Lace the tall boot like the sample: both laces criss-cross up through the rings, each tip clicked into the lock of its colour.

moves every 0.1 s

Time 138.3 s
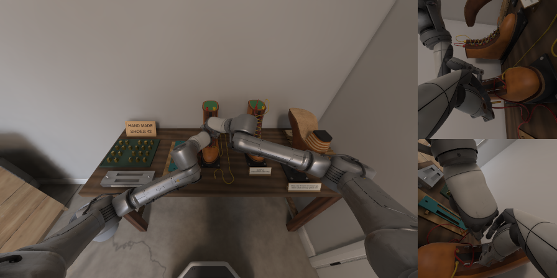C542 R497613384480586547417460539005t517535622i519566623m507547580r489543571e602594305 L484619378471563572421527444000t519455623i520443624m507452572r489455564e408624288 E500542

R520498496494522514500 L510493502504472479500r500500499e557525486
R520499498488523514500 L510494504506473478500e547515492
R519500500484523515500 L509496504507475477500e530503504
R518501501480521516500 L507495505508479474500e514494512
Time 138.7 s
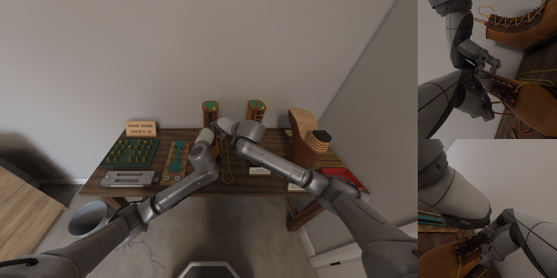C542 R505613383477588541440454565005t517535622i519566623m507547580r489543571e599608297 L488618379467569564456549425000t519455623i519443624m507452571r489455563e427631286 E500542

R519502503476519517500 L505495505508482472500e504491514
R520502504473517518500 L504494504509486470500e503495507
R520503505472514519500 L504495504511489470500e503500500
R515505506473508519500 L504499505509492476500e503499501
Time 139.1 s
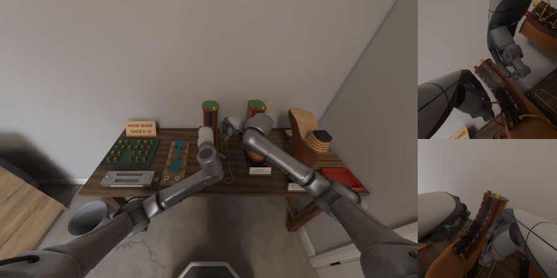C542 R513614383461591516471472592005t517535622i519566623m507547580r489543571e599610295 L491616381481572566500568426000t519455623i519443624m507452571r489455563e429629289 E500542

R509506507478503517500 L505502506506494483500e506499502
R503504506487501511500 L504504507503496491500e507499502
R498501503 L503504505
L501501502
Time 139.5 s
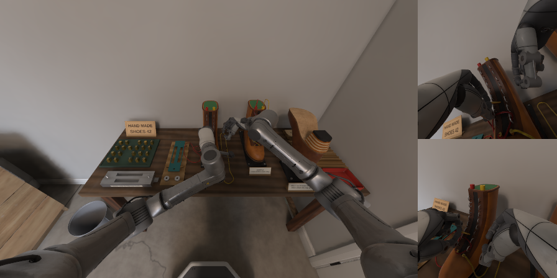C542 R515617385443582494480493598005t517535622i519566623m507547580r489543571e599608296 L493617384491570571520571433000t519455623i519443624m507452571r489455563e431629289 E500542

hold
L499499499
hold
hold
L499499499500500499500
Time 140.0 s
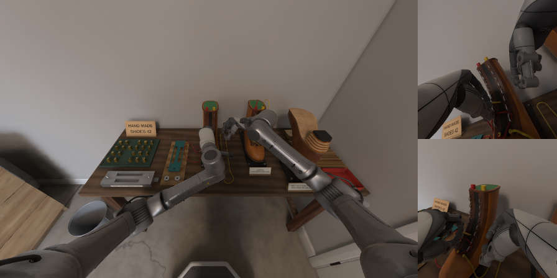C542 R515617385443582495480492598005t517535622i519566623m507547580r489543571e599608296 L494618385491570571520571432000t519455623i519443624m507452571r489455563e431629289 E500542

R498499499
hold
hold
hold
R498500500502500500500 L499501501504505495500
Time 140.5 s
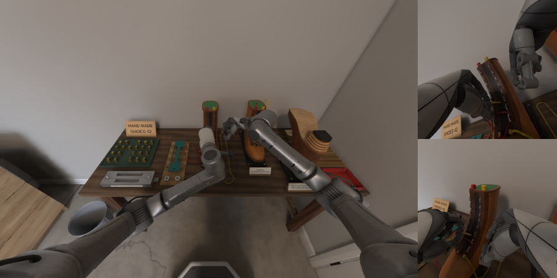C542 R515617385443582495480492598005t517535622i519566623m507547580r489543571e599608296 L494618385492570571521571432000t519455623i519443624m507452571r489455563e431629289 E500542

R497501501505500500500 L498502504507509491500
R496502501506500499500 L499503504506506494500
R496502501507500500500 L501503503503502498500
R497503501506500500500 L503502503501503497500
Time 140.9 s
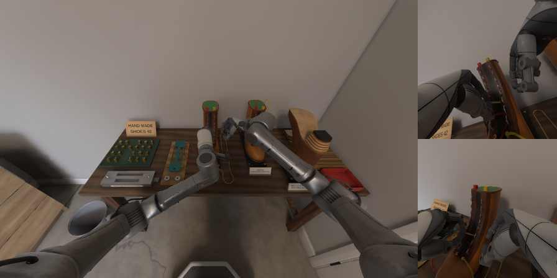C542 R514617387444583500480486597005t517535622i519566623m507547580r489543571e599611295 L494619387503565576521574436000t519455623i519443624m507452571r489455563e427630288 E500542

R498503502506500500500 L503502503500507493500
R497502502507500500500 L501503503500511489500
R496502502507500500500 L500504504500513486500
R497502502506500500500 L501503504500516484500e476498497
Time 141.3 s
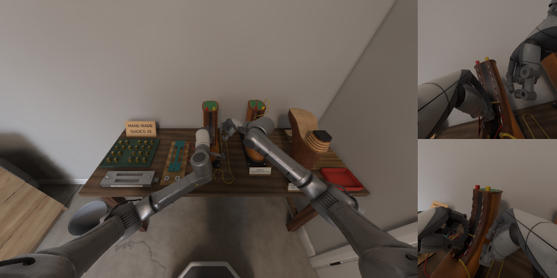C542 R513619388444582509479475595005t517535622i519566623m507547580r489543571e597614293 L496620389523563574522571433000t519455623i519443624m507452571r489455563e421630286 E500542

R497502502506500500500 L503503504500517483500e477497497
R497502502506500500500 L503502504500515485500e484498496
R497502501506500500500 L503501502500512488500e491499496
L502500501501507493500
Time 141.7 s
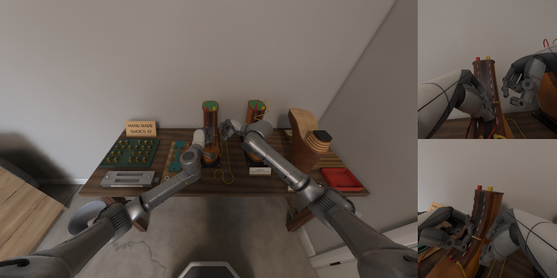C542 R512620390444581516479467592005t517535622i519566623m507547580r489543571e595617291 L499621390551555566522566428000t519455623i519443624m507452571r489455563e414629284 E500542

hold
L500499499500501499500
hold
hold
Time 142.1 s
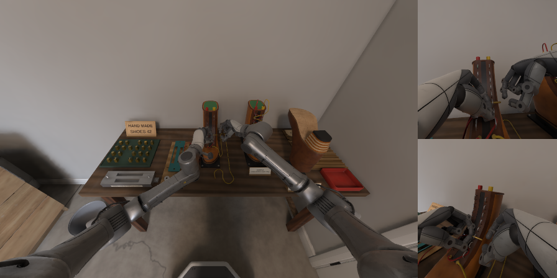C542 R512621390444581517479467592005t517535622i519566623m507547580r489543571e595617290 L500622390554554565522565428000t519455623i519443624m507452571r489455563e413630284 E500542

hold
hold
L499499499
hold
hold
L499499499
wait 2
R498500499507502501500
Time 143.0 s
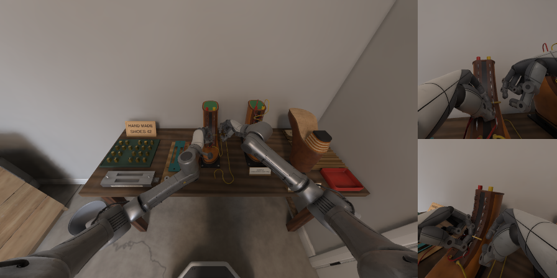C542 R512620390444581518480465592005t517535622i519566623m507547580r489543571e595617290 L499622390554554565522565428000t519455623i519443624m507452571r489455563e413630283 E500542

R496501499515503503500
R493502499522505505500
R492502499526506506500
R490504498523506505500
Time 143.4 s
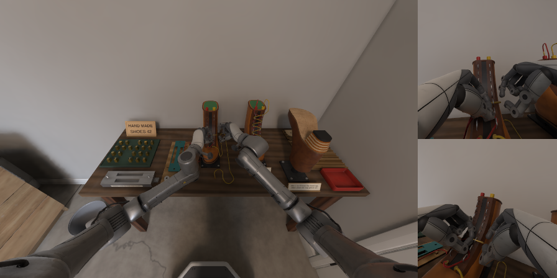C542 R509621391441569542488441580005t517535622i519566623m507547580r489543571e585630279 L499622390554554565522565428000t519455623i519443624m507452571r489455563e413630284 E500542

R490504499517504503500
R491503500509502502500
R493502500t500501500i500499500
Rt500504500i500496500
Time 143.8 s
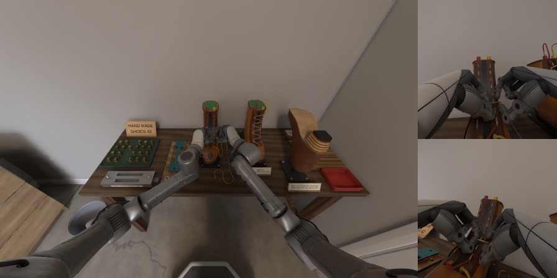C542 R506622392441560554493429570004t517536622i519566623m507547580r489543571e575637273 L499622390554554565522565428000t519455623i519443624m507452571r489455563e413630284 E500542

hold
Rt501504500i501495500
Rt501504500i501495500
Rt501504500
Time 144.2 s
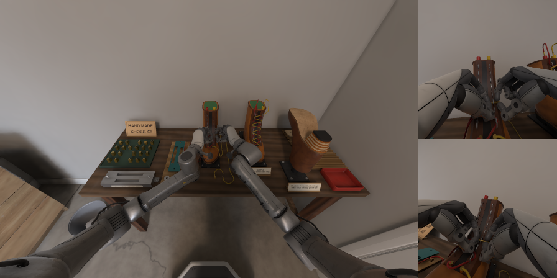C542 R506622392441560554493429570000t518541622i519560624m507547580r489543571e575637273 L499622390554554565522565428000t519455623i519443624m507452571r489455563e413630284 E500542

Rt500504500i500495500
Rt500499500i499500500
Rt500503499i500496498m499500499r500500499
Rt501507497i502493496m500500496r500500497
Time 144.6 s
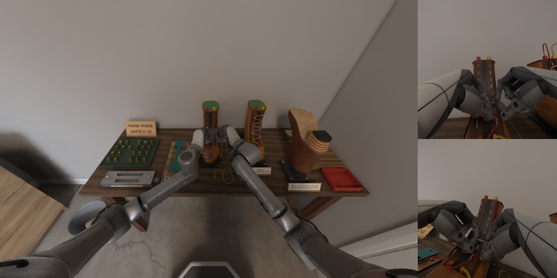C542 R506622392441560554493429570000t518542622i519558624m507547580r489543571e575637273 L499622390554554565522565428000t519455623i519443624m507452571r489455563e413630284 E500542

Rt501510496i502490495
Rt501510496i502491495m500500497r500500497
Rt501508497i501493496m500500497r500500497 Lt501493497i501506497m500500499
Rt500504498i500496498m500500497r500500497 Lt501493497m500500498r500499499
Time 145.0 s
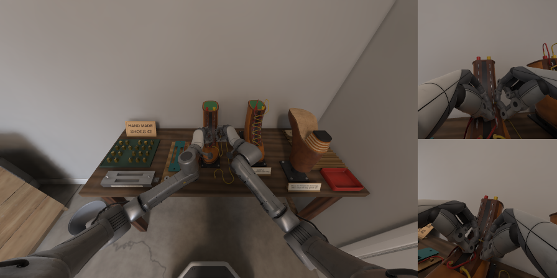C542 R506622392441560554493429570000t518543622i520557623m507547576r489543567e575637273 L499622390554554565522565428000t519455623i519443624m507452571r489455563e413630284 E500542

Rt500504499m500500497r500500497 Lt501493497m500500497r500499498
Rm500500497r500501497
Rm500500497r500501497
hold
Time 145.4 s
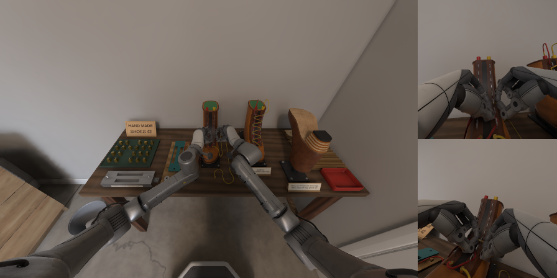C542 R506622392441560554493429570000t518543622i520557623m507547571r489544563e575637273 L499622390554554565522565428000t519455623i519443624m507452568r489454561e413630284 E500542

R501499499m500501497r500501498
hold
hold
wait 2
Lt500494497
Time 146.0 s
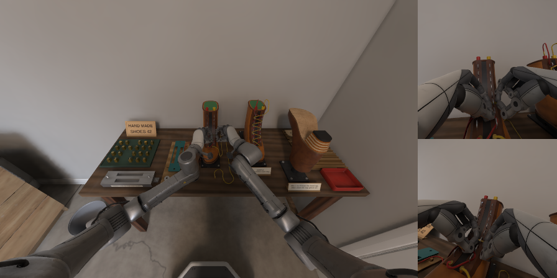C542 R506622392441560554493429570000t518543622i520557623m507548569r489545562e575637273 L499622391554554565522565428000t519455623i519443624m507452568r489454561e413630284 E500542

Lt500500498i500500498m500501503r500501503
Lt499507499i499494499m499501508r500503507
Lt499509500i499491500m499501507r500502507
Li499491501r500501506
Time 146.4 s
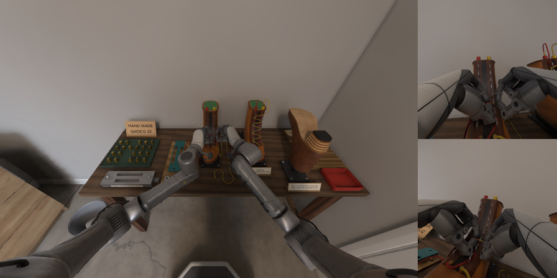C542 R506622392441560554493429570000t518543622i520557623m507548569r489545562e575637273 L499622391554554565522565428001t518462622i519436623m507453575r489456567e413630284 E500542

Li499496501m500500502r500500505
Lm500500502
Lm500500502
Li500499500m500500502
R501499500 L499497498m500500502
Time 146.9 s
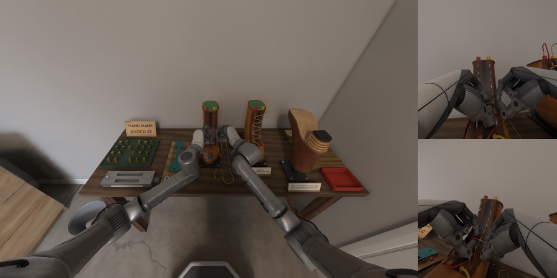C542 R506622392441560554493429570000t518543622i520557623m507548569r489545562e575637273 L499622390554554565522566428004t517464622i518434624m507453577r489456572e413630284 E500542

R503499499 L499495495m500500503
R507498498501501500500 L499492492
R511497497501503499500 L501490490500500502500i500501500
R516496496500504498500 L505490490501500505500
